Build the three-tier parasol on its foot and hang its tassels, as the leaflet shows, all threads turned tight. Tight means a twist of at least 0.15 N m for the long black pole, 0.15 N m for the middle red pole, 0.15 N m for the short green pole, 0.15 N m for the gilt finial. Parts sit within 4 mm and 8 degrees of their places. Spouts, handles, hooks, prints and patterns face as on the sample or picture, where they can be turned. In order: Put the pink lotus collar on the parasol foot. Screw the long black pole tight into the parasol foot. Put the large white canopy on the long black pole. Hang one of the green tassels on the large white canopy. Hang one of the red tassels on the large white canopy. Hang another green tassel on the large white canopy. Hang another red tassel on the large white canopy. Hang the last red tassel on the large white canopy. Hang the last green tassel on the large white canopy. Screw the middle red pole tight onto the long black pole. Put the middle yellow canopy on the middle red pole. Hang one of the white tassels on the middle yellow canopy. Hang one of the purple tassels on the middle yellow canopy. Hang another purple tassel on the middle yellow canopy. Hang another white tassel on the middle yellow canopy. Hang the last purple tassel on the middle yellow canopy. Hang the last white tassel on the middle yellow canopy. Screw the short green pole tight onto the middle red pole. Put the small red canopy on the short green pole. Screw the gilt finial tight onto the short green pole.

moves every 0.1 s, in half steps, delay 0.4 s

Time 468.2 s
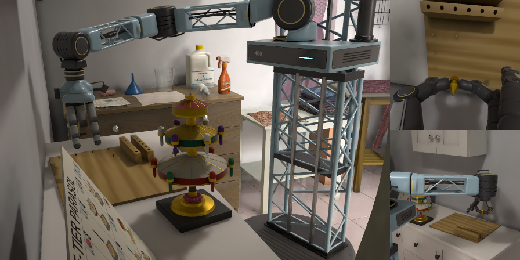C517 R409590541499600500546501411015t500478658i530609670m500517660r470607671e468509640

R569444449478492531500e513490539
R573444437485492519500e502496505
R573442433494490506500
R571440432502490496500e482466449
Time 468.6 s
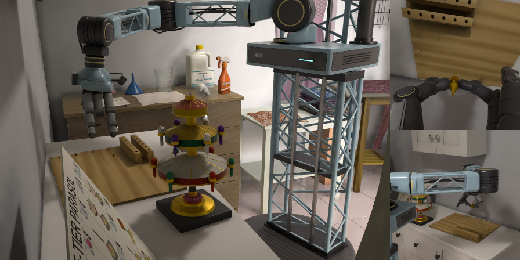C517 R420581530484598492551501414015t500478658i530609670m500517660r470607671e469505643

R573440433506490489500e479466429
R570440434510492485500e479464425
R570440434511492483500e481458414
R571438432511492483500e484458409
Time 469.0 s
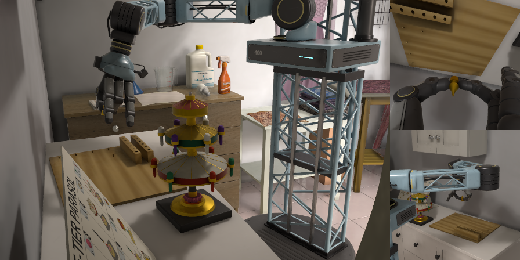C517 R435569518473595483555501417015t500478658i530609670m500517660r470607671e470501646

R571440432510492485500e487462411
R570440434508490489500e491464416
R572438435501490498500e496464432
R575440434494492506500e499466443
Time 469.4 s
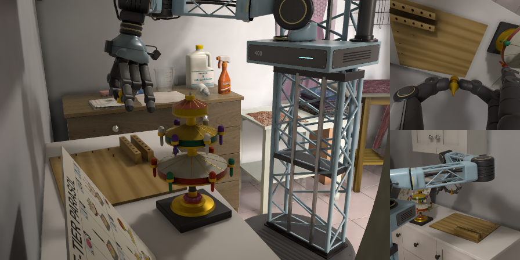C517 R449557504483598488560500420015t500478658i530609670m500517660r470607671e466493631

R578450433498492504500e501468432
R576462428507490492500e502472408
R579476422513490484500e505484387
R580484420514490483500e509492384
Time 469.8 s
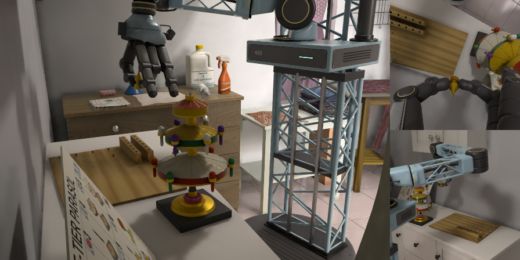C517 R464545491488599490565500424015t500478658i530609670m500517660r470607671e464485614

R580488425512492486500e513494389
R574490431510492490500e516496399
R559492446506494494500e514498424
R541496463502494496500
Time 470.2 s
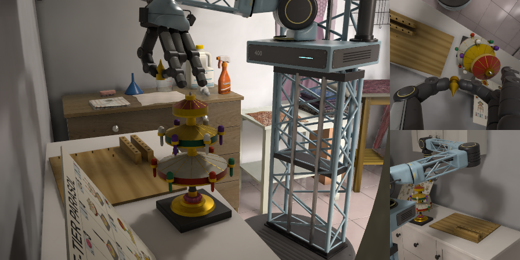C517 R480538476493600494570500429015t500478658i530609670m500517660r470607671e464480597

R520496484
hold
hold
R500500500
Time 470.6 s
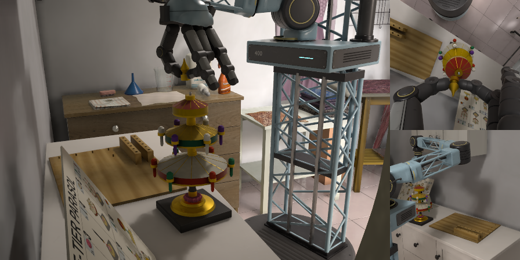C517 R494536463500600500574500432015t500478658i530609670m500517660r470607671e467479576

hold
Re498510499
Re496530495
Re494550490
Re494556490
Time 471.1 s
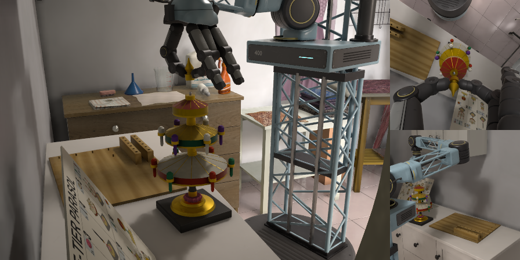C517 R496536462500600500574500433015t500478658i530609670m500517660r470607671e468478574

Re496556486
Re498554487
Re500556484
Re500552487
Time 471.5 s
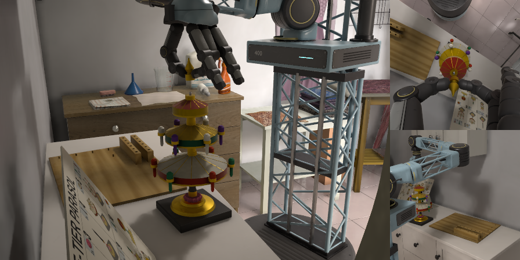C517 R496536462500600500574500433015t500478658i530609670m500517660r470607671e467484573

Re501534489
hold
hold
hold
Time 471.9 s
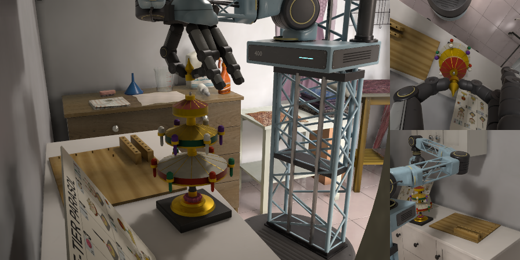C517 R496536462500600500574499433015t500478658i530609670m500517660r470607671e466495571

hold
hold
hold
hold
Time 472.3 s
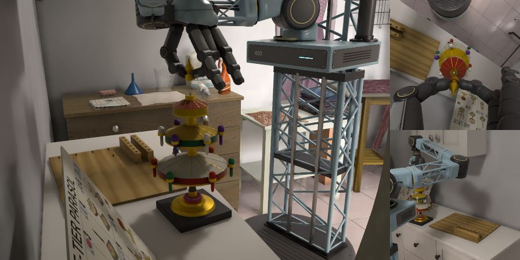C517 R496536462500600500574500433015t500478658i530609670m500517660r470607671e467499569

hold
R499512502501500503500e499484506
R501526503502500508500e499462511
R503530504502500508500e500460509
R503524504502500508500e501466507
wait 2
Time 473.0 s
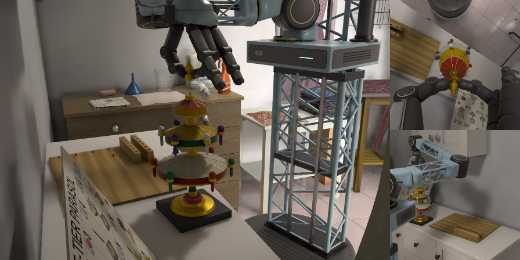C517 R496537462500600500574500433015t500478658i530609670m500517660r470607671e467498570

R500498500
hold
hold
hold
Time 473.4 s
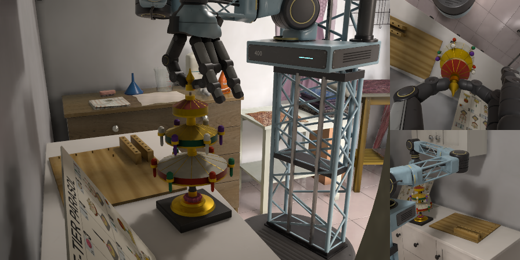C517 R496542463494600502574506433015t500478658i530609670m500517660r470607671e467492571

R500502500
Re501484503
R502506501e502470505
R502506501e502472505
R500510500e501482507
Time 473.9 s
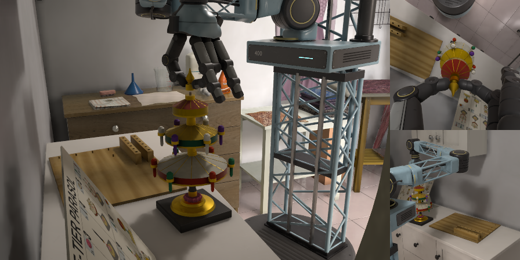C517 R496541463494600502574505433015t500478658i530609670m500517660r470607671e467492571

R498510499
R500508500
hold
hold
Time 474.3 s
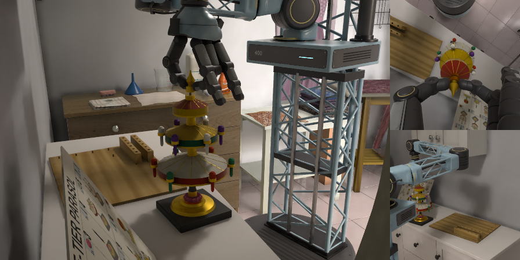C517 R496543463494600502574506433015t500478658i530609670m500517660r470607671e467488571

R499502502498500495500t500505498m500492496r500504497
R499502502497506489500t500506497i500498501m500490495r500503498
R499502502496534491500r500502498e496514507
R500502500497566496500i500497502
R498502499501584498500t500505498i500496502r500502499e500490504
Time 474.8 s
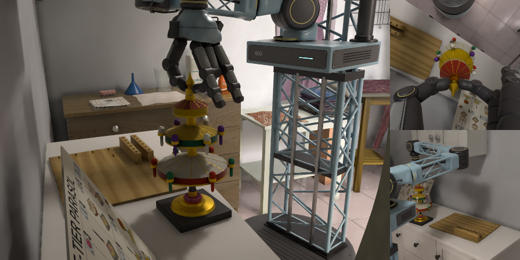C517 R496544462494600502574505433015t500478658i530609670m500516660r470607671e467487572

R498502499501588498500e501490503
R498502499500588500500e501492503
R497502501500588500500i500496502e501490503
R497502501500588500500e501488503
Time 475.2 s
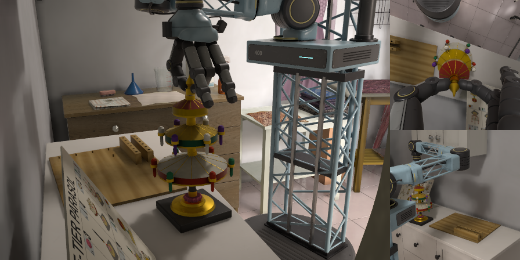C517 R496544462499600500551501414014t500479657i530606671m500516659r470604673e466488573

R497502501500588500500i500496502e501488503
R497502501500588500500
R497502501498588499500i500497501r500501499e501486507
R496502503498588499500e501488507
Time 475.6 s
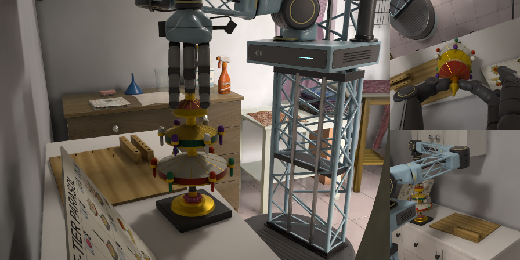C517 R495544462500600501484501401014t500479657i530600674m500516659r470607671e467485573

R496502503500588500500i500497501m500490495e501488507
R496502503500588500500e502484505
R496502503500588500500
R496502503500588500500e503482504
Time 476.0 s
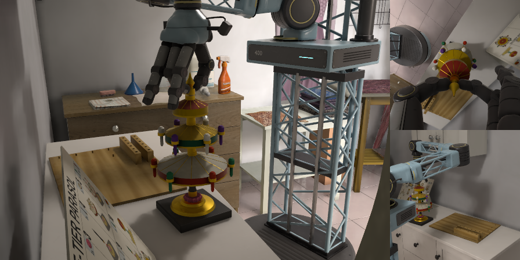C517 R495544462500600501435501424014t500479657i530597675m500516659r470605672e467482574

R496502503500588500500
R498502504498588499500e502488505
R498502504498588499500
R498502504500586500500e503482506
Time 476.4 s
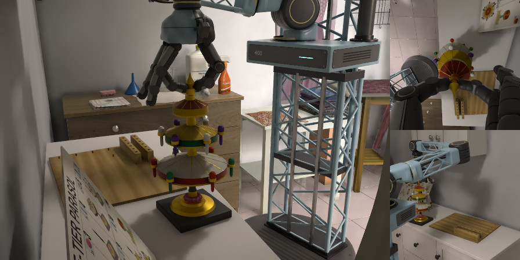C517 R495544463500600500403500476014t500479657i530595676m500516659r470603673e468478575

R498502504500586500500
R500500504500588500500e504478505
R500498504500582500500
R499498502501554498500
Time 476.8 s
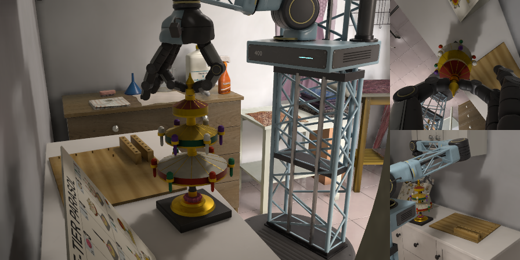C517 R495544463501600500407501537014t500479657i530595676m500515659r470603674e468474576

R499496502
hold
R499496502
hold
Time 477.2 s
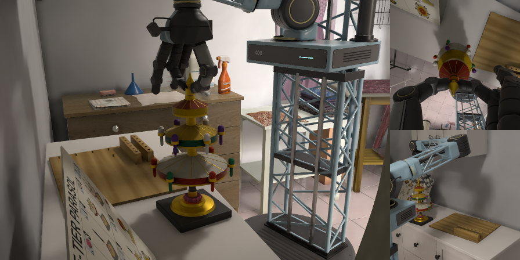C517 R495544463500600500442500582014t500478658i530595676m500515659r470603674e469469576

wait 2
R499498502499502502500t500503499m500496498r500503498e498504504
Rt500500499m500499500r500501500
R499498502500498500500t500499500m500501500
R500500500500488500500
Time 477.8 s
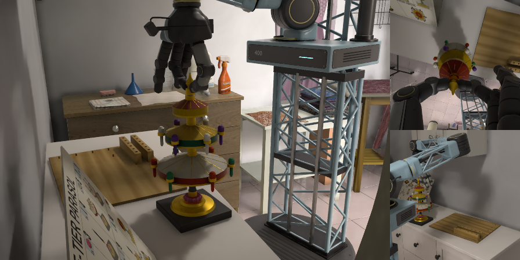C517 R495544463501600500446501584013t500478658i530595676m500515659r470603674e470468576

R500500500500464500500t500499500m500502500r500500501e496514498
R500500500500438500500i500502499m500503500
R498500499500420500500t500495499i500505497m500507500r500503498e494526499
R500500500500416500500t500493500i500516491m500508501r500508495
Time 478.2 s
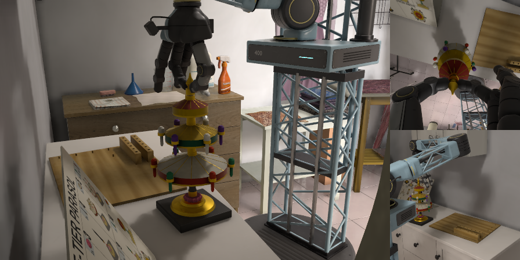C517 R495543464500600500445500584015t500476659i530595676m500515659r470603673e470468577

R501500498500414500500t500495499i500520488r500516489e494526499
R501498498500414500500t500499500i500519488r500512492e494526499
R501500498500414500500t500502500i500513490m500502500r500514489
R498500499500416500500i500508493r500509492e496524495
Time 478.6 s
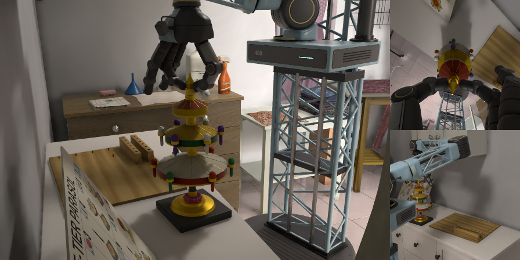C517 R495543463500600500415500552023t500474658i530599674m500520659r470602674e469471576

R501500498500416500500i500505496r500506494
R501502498500414500500r500505495e497524494
R501500498499414502500i500501499
R500500500500414500500e497520496
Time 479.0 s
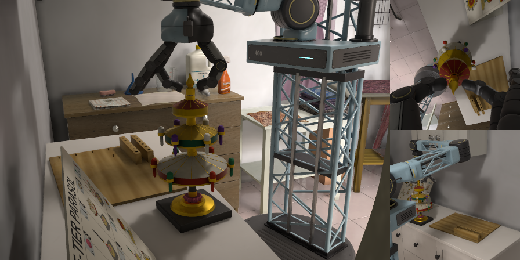C517 R495543463501600500400501494030t500472658i530620660m500525660r470618663e468476576

R500498500500414500500e497520496
R501500498500416500500e497520496
R503500499499416502500e498516495
R502500501500414500500
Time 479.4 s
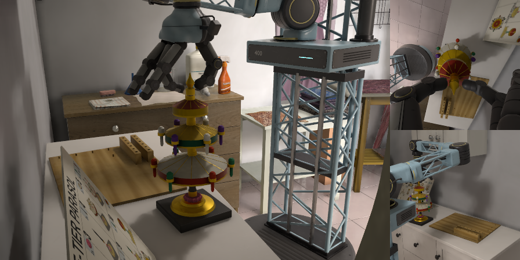C517 R495543463500600500421500438029t500473658i530624658m500525660r470624657e467480575

R502500501500414500500e498514499
R503500499500414500500e498516499
R504500500499416502500e499518493
R500500500499416502500
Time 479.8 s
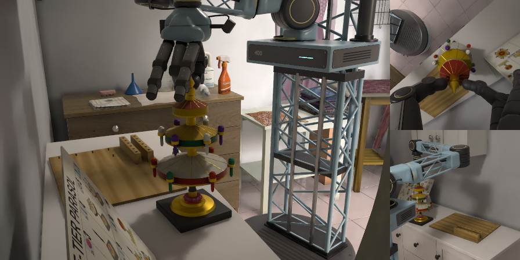C517 R495543463500600500470500404029t500473658i530624657m500525660r470624657e467484574

R500500500500414500500e499512497
R502500501500414500500e499514497
R502500501500414500500e498518499
R502500501499416502500
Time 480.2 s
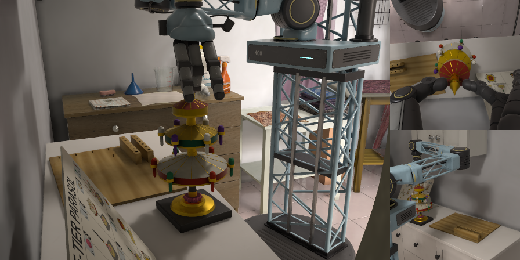C517 R495543463500600500530500405029t500473658i530624657m500525660r470624657e467487574

R501500503499416502500e500508496
R501500503501414503500e499514497
R501500503502414501500
R502500501500414500500e499508502
